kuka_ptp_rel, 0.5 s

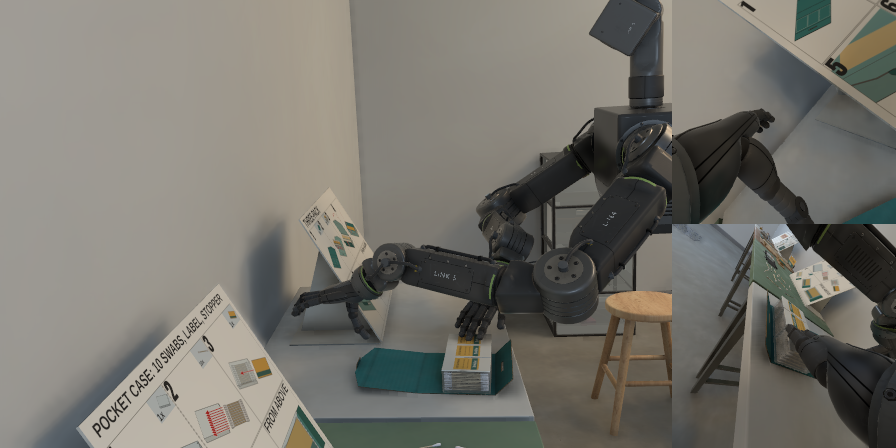R joints 56 11 -92 107 27 -56 42, 363 165 19, 7 12 -99, 46 88 14, 24, tips 47 87 62, 22 120 81, 4 129 86, -15 122 82, -34 103 71. L joints 42 39 -40 82 41 -44 15, 667 244 71, 29 -7 -96, -93 23 -30, 81, tips 12 31 89, 18 -110 90, 3 -110 92, -10 -109 89, -26 -103 72. Torso joints 701. Base. Camera 400 1532 532, 18 -96 -19, -98 -17 -7

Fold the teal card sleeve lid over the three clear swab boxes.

R: PTP_REL {A1 0.24, A2 -0.19, A3 0.18, A4 -0.12, A5 0.37, A6 -0.13, A7 -0.13}
R: GRIP(9.1)
R: SET_middle({middle_x -0.2, middle_y 0.7, middle_z -1.0})
L: PTP_REL {A1 0.30, A2 -3.42, A3 -1.53, A4 -7.97, A5 0.76, A6 5.38, A7 -4.34}
L: SET_thumb({thumb_x 0.0, thumb_y -2.8, thumb_z 2.4})
L: SET_index({index_x -0.1, index_y 9.5, index_z 6.9})
L: SET_middle({middle_x 0.1, middle_y 8.5, middle_z 6.2})
L: SET_ring({ring_x 0.2, ring_y 6.9, ring_z 5.4})
L: SET_little({little_x 1.6, little_y 5.0, little_z 5.1})
